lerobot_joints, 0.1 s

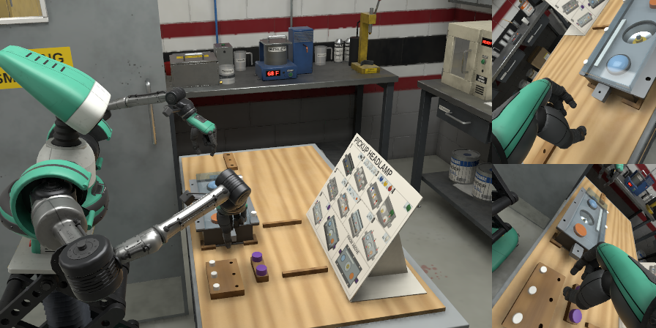R joints 96 72 -75 105 122 -79 -56, 452 -239 121, 1 0 -100, 4 100 0, 13, tips 15 27 124, 15 66 125, 6 43 74, -10 40 66, -21 39 60. L joints 76 94 -53 122 99 -63 0, 449 318 136, 1 0 -100, -87 49 -1, 22, tips 15 -21 124, 15 -73 125, 6 -43 74, -10 -40 66, -21 -39 59. Torso joints 209. Base. Camera 348 -1270 773, 14 91 -40, 99 -17 -3
{"right_j1.pos": 95.5, "right_j2.pos": 72.4, "right_j3.pos": -75.2, "right_j4.pos": 104.9, "right_j5.pos": 121.6, "right_j6.pos": -78.9, "right_j7.pos": -55.7, "right_grip.pos": 13, "right_thumb_x.pos": 14.5, "right_thumb_y.pos": 27.2, "right_thumb_z.pos": 124.1, "right_index_x.pos": 15.1, "right_index_y.pos": 66.4, "right_index_z.pos": 125.2, "right_middle_x.pos": 6.3, "right_middle_y.pos": 43.4, "right_middle_z.pos": 73.7, "right_ring_x.pos": -9.8, "right_ring_y.pos": 40.4, "right_ring_z.pos": 65.9, "right_little_x.pos": -21.5, "right_little_y.pos": 39.3, "right_little_z.pos": 59.6, "left_j1.pos": 75.5, "left_j2.pos": 94.0, "left_j3.pos": -53.1, "left_j4.pos": 121.8, "left_j5.pos": 98.5, "left_j6.pos": -62.5, "left_j7.pos": -0.4, "left_grip.pos": 23, "left_thumb_x.pos": 15.0, "left_thumb_y.pos": -21.1, "left_thumb_z.pos": 123.9, "left_index_x.pos": 15.4, "left_index_y.pos": -72.7, "left_index_z.pos": 124.9, "left_middle_x.pos": 5.7, "left_middle_y.pos": -43.1, "left_middle_z.pos": 73.8, "left_ring_x.pos": -9.7, "left_ring_y.pos": -39.9, "left_ring_z.pos": 65.6, "left_little_x.pos": -21.2, "left_little_y.pos": -39.0, "left_little_z.pos": 59.4, "t1.pos": 209.0, "forward.pos": 0.0, "left.pos": 0.0, "turn_left.pos": 0.0}

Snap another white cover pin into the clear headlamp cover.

{"right_j1.pos": 92.2, "right_j2.pos": 81.4, "right_j3.pos": -74.7, "right_j4.pos": 107.4, "right_j5.pos": 123.6, "right_j6.pos": -79.8, "right_j7.pos": -62.8, "right_grip.pos": 14, "right_thumb_x.pos": 14.6, "right_thumb_y.pos": 26.9, "right_thumb_z.pos": 124.1, "right_index_x.pos": 14.9, "right_index_y.pos": 66.0, "right_index_z.pos": 125.1, "right_middle_x.pos": 6.2, "right_middle_y.pos": 43.8, "right_middle_z.pos": 73.2, "right_ring_x.pos": -9.8, "right_ring_y.pos": 40.2, "right_ring_z.pos": 65.9, "right_little_x.pos": -21.3, "right_little_y.pos": 39.3, "right_little_z.pos": 59.7, "left_j1.pos": 75.6, "left_j2.pos": 94.0, "left_j3.pos": -53.1, "left_j4.pos": 121.8, "left_j5.pos": 98.4, "left_j6.pos": -62.5, "left_j7.pos": -0.4, "left_grip.pos": 23, "left_thumb_x.pos": 15.1, "left_thumb_y.pos": -20.8, "left_thumb_z.pos": 123.9, "left_index_x.pos": 15.3, "left_index_y.pos": -72.8, "left_index_z.pos": 124.9, "left_middle_x.pos": 5.7, "left_middle_y.pos": -43.2, "left_middle_z.pos": 73.9, "left_ring_x.pos": -9.8, "left_ring_y.pos": -40.0, "left_ring_z.pos": 65.5, "left_little_x.pos": -20.9, "left_little_y.pos": -39.0, "left_little_z.pos": 59.5, "t1.pos": 208.9, "forward.pos": 0.2, "left.pos": 0.0, "turn_left.pos": 0.0}
